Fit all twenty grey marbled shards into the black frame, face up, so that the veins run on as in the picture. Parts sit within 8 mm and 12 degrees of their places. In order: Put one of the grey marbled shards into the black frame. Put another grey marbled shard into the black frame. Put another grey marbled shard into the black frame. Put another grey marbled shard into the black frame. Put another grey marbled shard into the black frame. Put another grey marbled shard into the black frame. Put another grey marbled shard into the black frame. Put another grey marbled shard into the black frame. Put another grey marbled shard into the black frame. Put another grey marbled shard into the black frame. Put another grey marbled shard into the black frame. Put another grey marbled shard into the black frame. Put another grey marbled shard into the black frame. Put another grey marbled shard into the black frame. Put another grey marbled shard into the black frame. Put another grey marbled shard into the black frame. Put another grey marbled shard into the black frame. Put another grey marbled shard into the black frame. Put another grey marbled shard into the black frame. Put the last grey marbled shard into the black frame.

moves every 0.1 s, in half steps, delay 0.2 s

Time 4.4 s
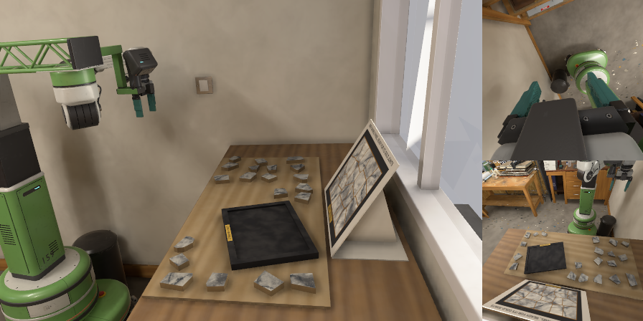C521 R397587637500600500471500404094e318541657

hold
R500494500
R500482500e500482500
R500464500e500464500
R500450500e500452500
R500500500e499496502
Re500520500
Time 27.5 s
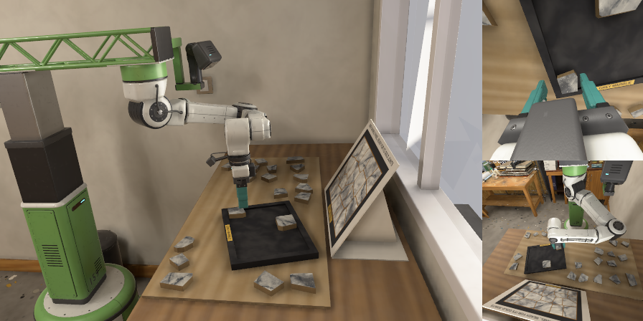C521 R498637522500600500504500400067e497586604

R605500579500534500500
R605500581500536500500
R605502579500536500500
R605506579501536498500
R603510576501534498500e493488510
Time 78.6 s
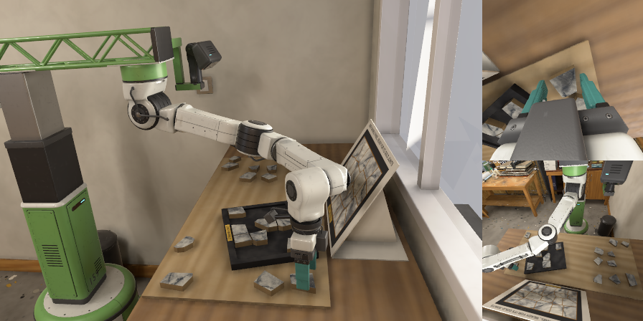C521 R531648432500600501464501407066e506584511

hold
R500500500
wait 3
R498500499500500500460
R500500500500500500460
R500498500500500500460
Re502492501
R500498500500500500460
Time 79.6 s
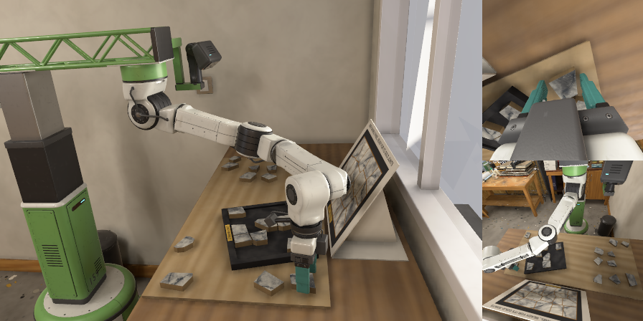C521 R531649432500600500464500407064e506584511

R499500502500500500460
R499500502500500500490
R500500500500500500490
R500488500500500500490
R498468499
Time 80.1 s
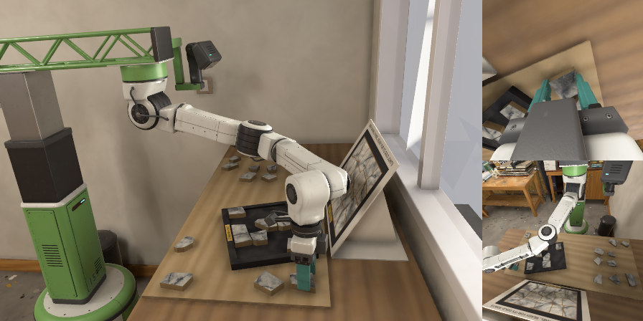C521 R531649432500600500464500407051e506583511

R497452501500502500500
R496448503500506500500
R491458513500518500500
R480468526500534500500
R471480539500552500500e522490549
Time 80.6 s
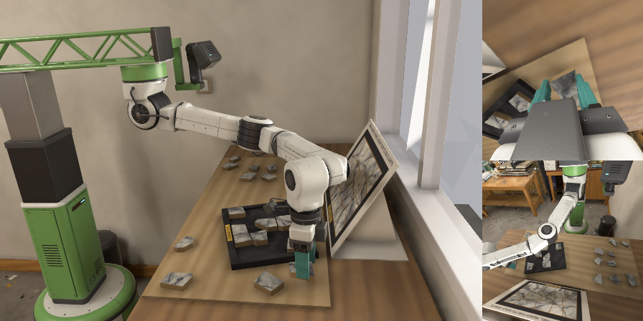C521 R530639433500600500458500409051e508579513

R463492546500564500500
R460498551502570501500
R457500552502570501500
R458500550502570501500
R458502550500572500500e512500551
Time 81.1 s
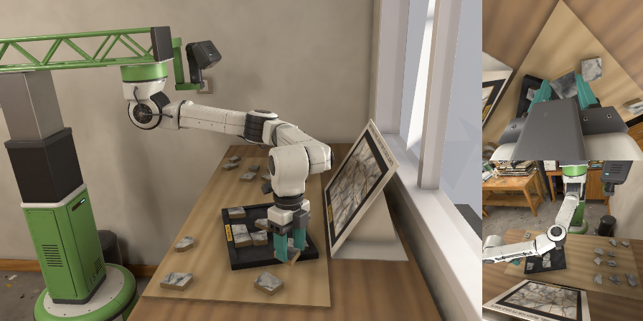C521 R521636445501600500417501445051e513579527

R460504551499570502500
R462506552501568503500
R464508544502560501500
R471504535500550500500
R481502524500534500500
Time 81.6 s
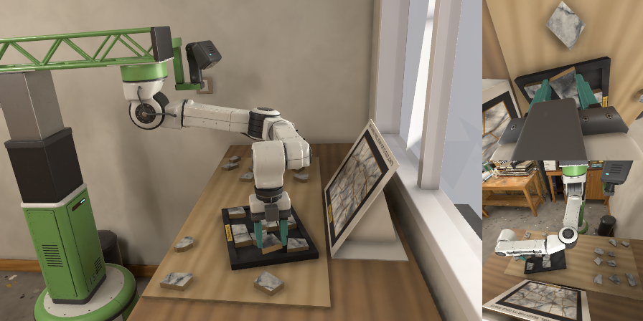C521 R511638458500600500400500503051e515581540

R489500512502520501500
R495500504
R499500502500502500500
hold
hold
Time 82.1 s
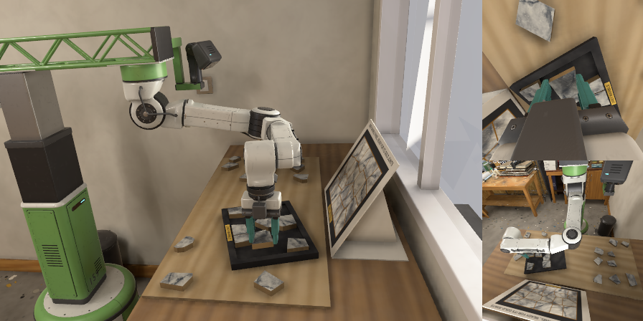C521 R508638461500600500402500520051e515581543

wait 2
R498504499
R497508496e500498496
R499514497
R498516499
R499520502
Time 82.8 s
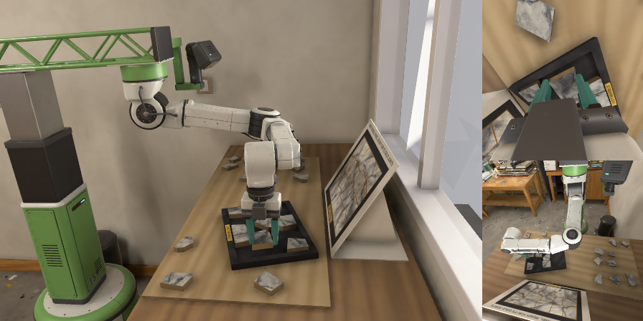C521 R508639461500600500402500520051e515581543

R500520500
R500518500
R500512500
R500508500
hold
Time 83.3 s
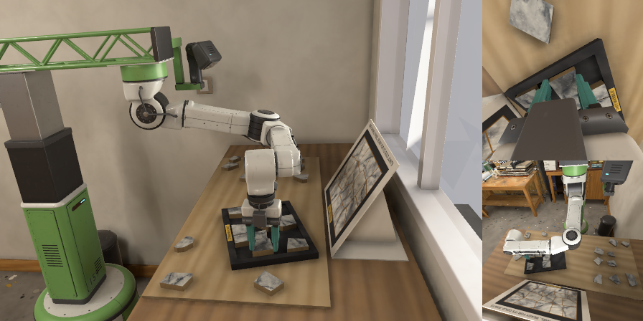C521 R508644461500600500402500520051e515584543

hold
hold
R500500500500500500510
R500500500500500500507
hold
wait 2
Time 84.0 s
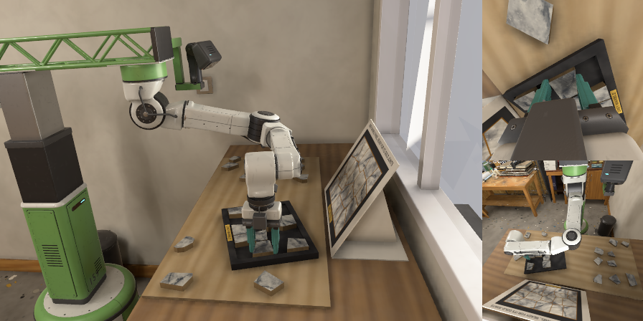C521 R508645461500600500402500520053e515584543

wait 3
R498486499500500500510
R499472502
R501464507
R502468519500502500500
R504476549500508500500e506482550
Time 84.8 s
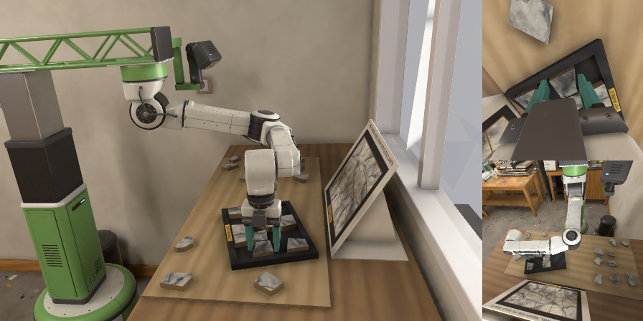C521 R508642461500600500402500520066e515582544

R508484581500514500500e503486581
R512490612500518500500e497490611
R512496625500520500500e487496626
R513500633500522500500e476496634
R512500634502522501500
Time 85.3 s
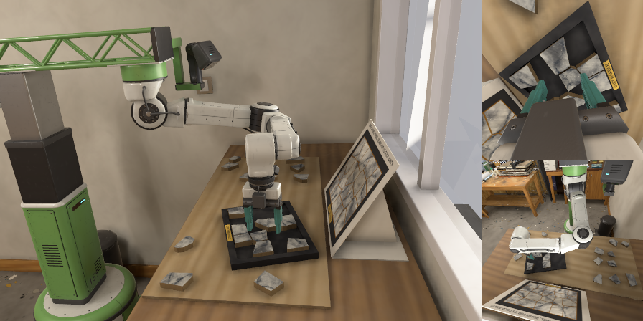C521 R510637480500600500405501530068e515579566

R514500635502522501500
R514500635502522501500
R514500635500522500500e432488627
R512498634500522500500e424480621
R514498633502522501500
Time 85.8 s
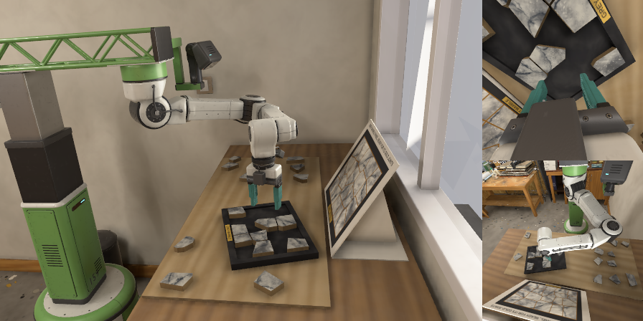C521 R513637515500600500412500548068e501578600

R514500633502522501500e408502599
R513500633502522501500
R513500633500522500500e397512582
R514502633500522500500
R513506633500522500500
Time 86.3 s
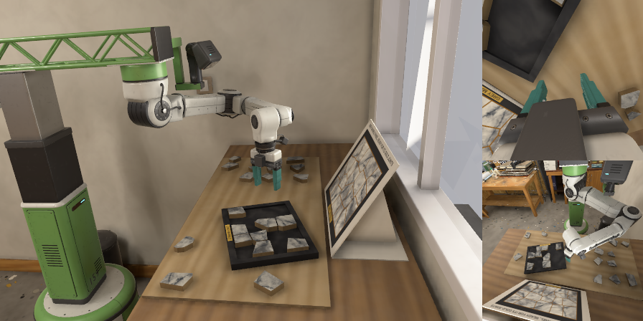C521 R516637549500600500423500564068e477578626

R514508631503522499500e411506546
R513512624503520499500
R510510602500518500500
R507506578500514500500
R505502547
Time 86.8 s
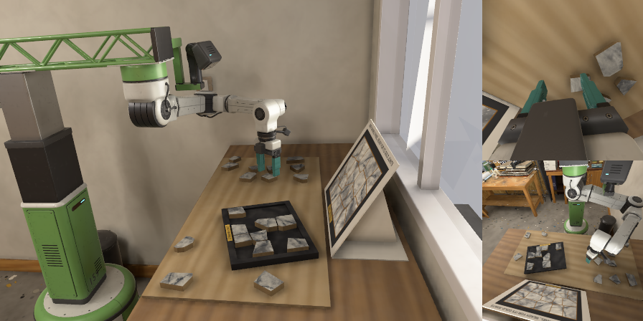C521 R519639583500600500437500577068e455579637

R502500526502504501500
hold
hold
hold
hold
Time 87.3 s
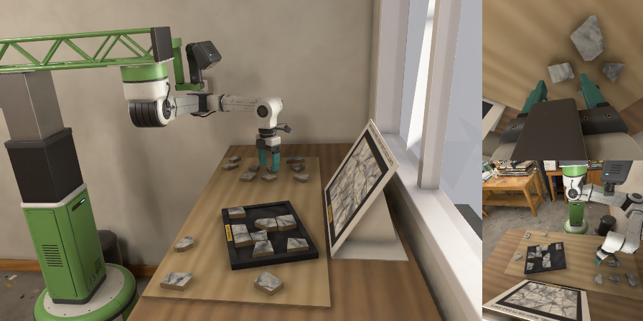C521 R520640592499600500441500581068e452579638

hold
R500510500501500498500
R501520498
R501528498
R501532498
R500530500
R498524499
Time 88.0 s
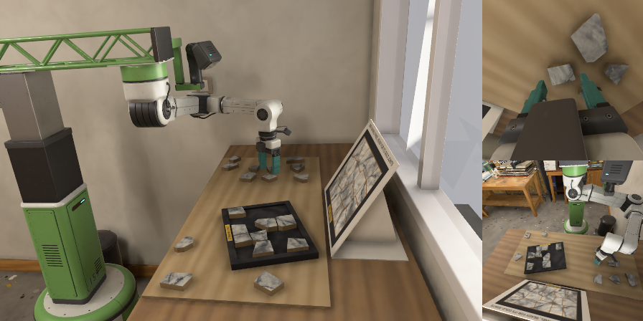C521 R520644592500600500441500581068e452582637

R498514499
R500508500
hold
hold
hold
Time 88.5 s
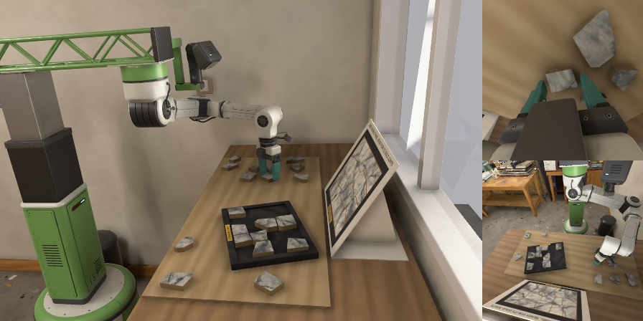C521 R520649592500600500441500581068e452584637

R500498500498500499460
R500498500498500499460
R498500499500500500460
R498500499500500500460
R500500500500500500460
R500498500500500500490
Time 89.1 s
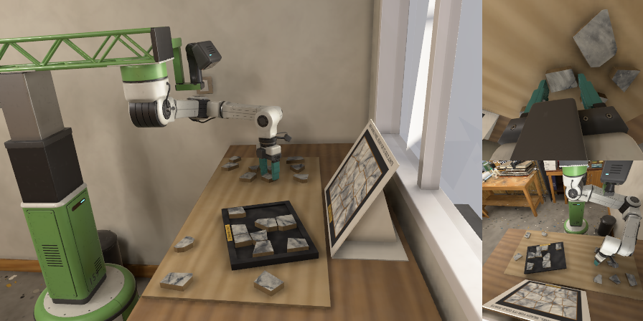C521 R520649592500600500441500581054e451585637

R500488500500500500490
R500468500500500500490e503476504
R499454497
R500450491500498500500
R501458471500488500500
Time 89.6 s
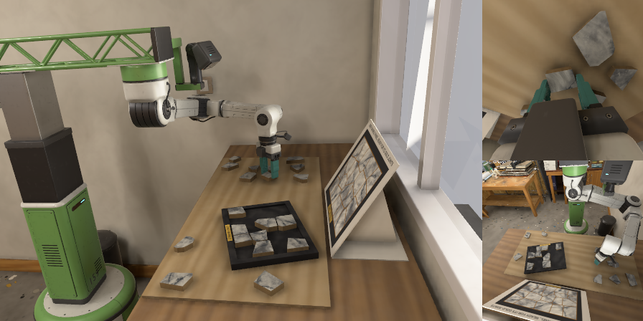C521 R520645592501600500441500581053e452581638

R502468440500476500500
R504482410500466500500
R505492390500460500500e576506467
R503498380500456500500e586508456
R502498377499454502500e592512444
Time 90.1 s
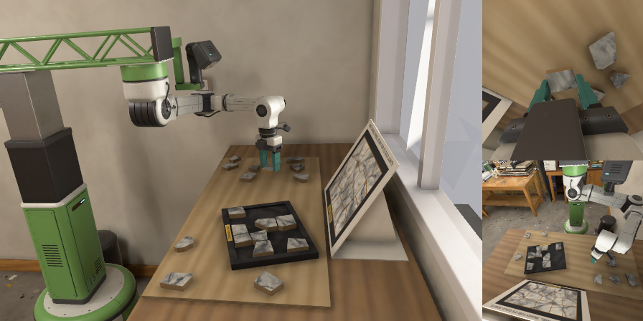C521 R521637577501600500427501568053e463580633

R504498378499452502500e591516437
R504500378500452500500
R504500378500452500500
R502502377498454499500
R503504380498454499500e575514411
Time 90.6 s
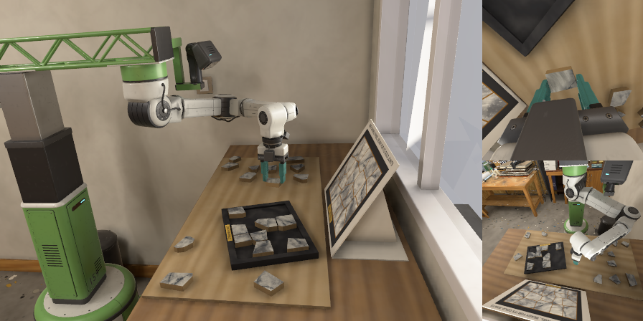C521 R522637546500600500406500533053e487584617

R504506383500454500500
R504506396500460500500
R503506416498468499500
R500502444498476499500
R500500469
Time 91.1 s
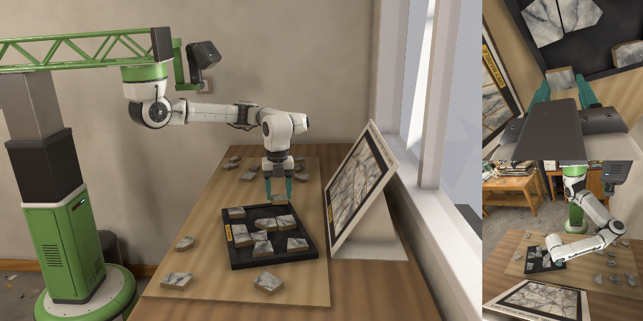C521 R523638517500600500400500496053e503587594

R500500487500494500500
hold
hold
hold
hold
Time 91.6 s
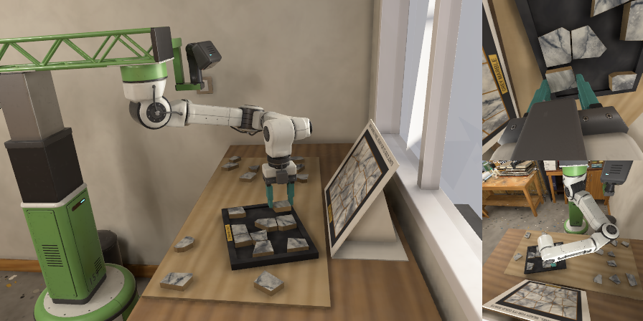C521 R524638511500600500401500486053e505588591

hold
R500504500
R500508500
R500514500500502500500
R500518500
R500520500
R500520500
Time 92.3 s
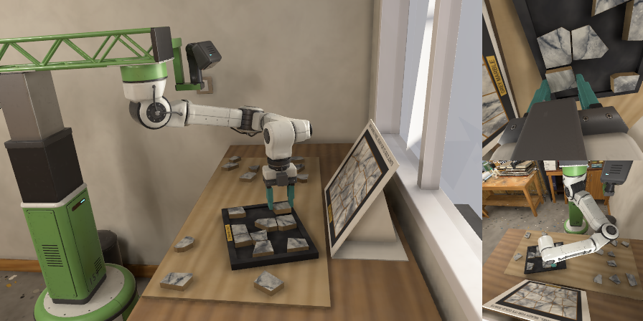C521 R524641511500600500401500487053e504590591

R500518500
R500514500e499500502
R500508500
hold
hold
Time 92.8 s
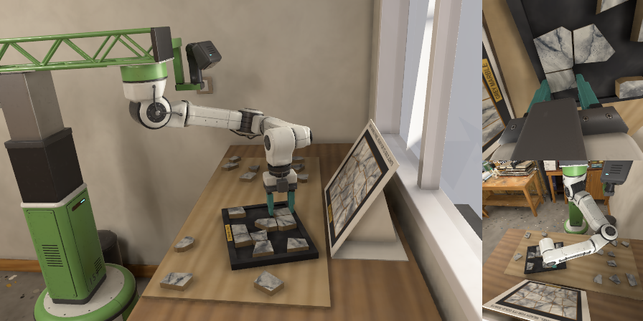C521 R524645511500600500401500487053e504591591

R497500501
hold
hold
R500500500
R500500500500500500510
R500500500500500500507
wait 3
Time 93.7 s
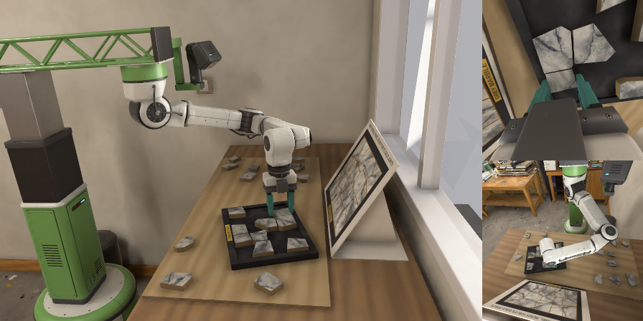C521 R524645511500600500401500487053e504591591

hold
hold
hold
R500484500500500500516
R499470497
R497464492500502500500
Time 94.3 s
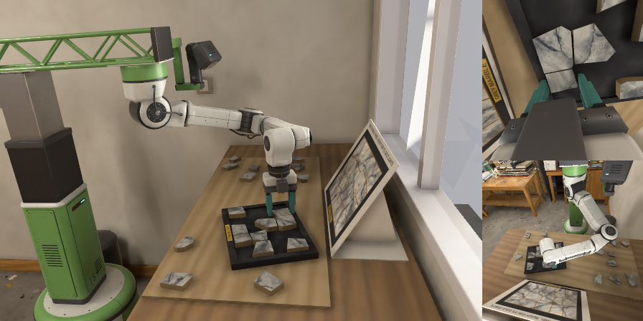C521 R524645511500600500401500487060e504591591

R497468480500504500500
R492476451500514500500
R484484418500524500500
R480492386500532500500e539486394
R477496371500536500500e536484381
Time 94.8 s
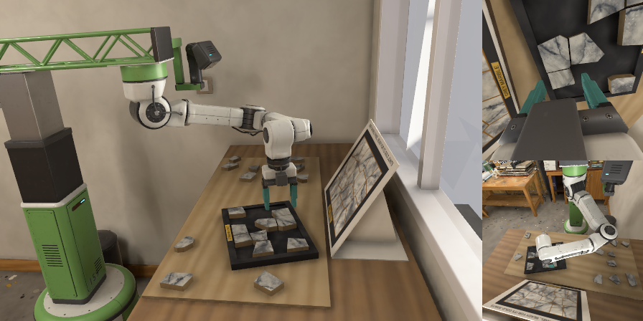C521 R522638504500600500400500494076e509587582

R476498364500538500500e528488371
R476500364500538500500e518490370
R474502363498538499500e507490369
R474506363498538499500e496490368
R477510366498538499500e486492369
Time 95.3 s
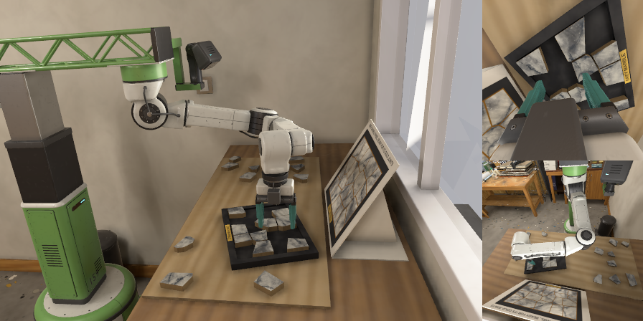C521 R517637470500600501404499526076e515584549

R477512374498536499500e478492376
R483510394498530499500
R488506419498522499500
R493502452498514499500
R497500476
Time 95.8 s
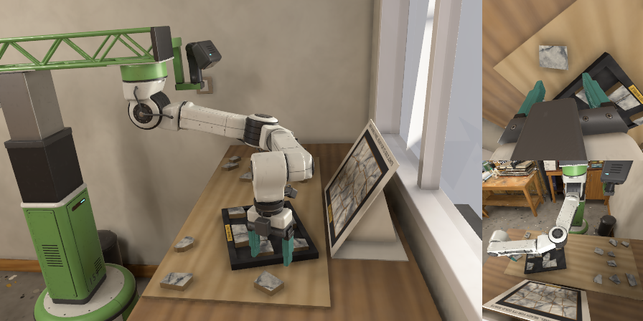C521 R511640439500600500416499554076e510582519

hold
R501500498500500500500
hold
hold
hold
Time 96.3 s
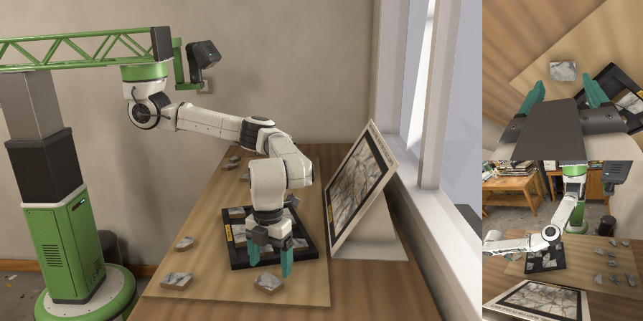C521 R510640434500600500419500558076e509582516

R499508502
R497518501
R498528499
R500532500
R499530502
R500524500
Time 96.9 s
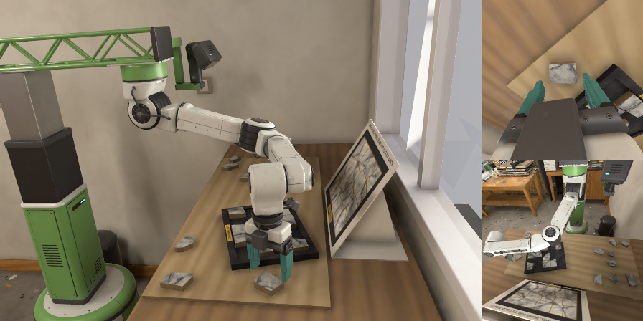C521 R510644434500600500419500558076e508585516

R500514500
R500506500
R500502500
hold
hold
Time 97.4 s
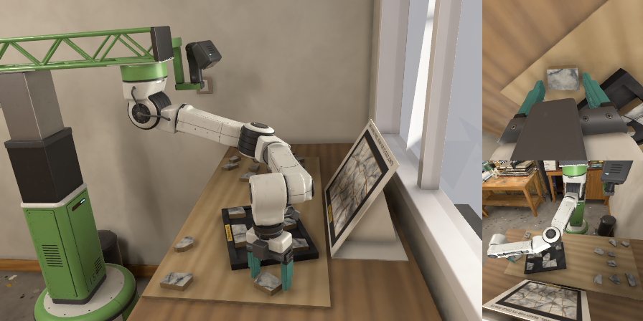C521 R510649434500600500419500558076e508587516

hold
R499498502500502500460
R499498502500502500460
R500498500500500500460
hold
R498500499500500500460
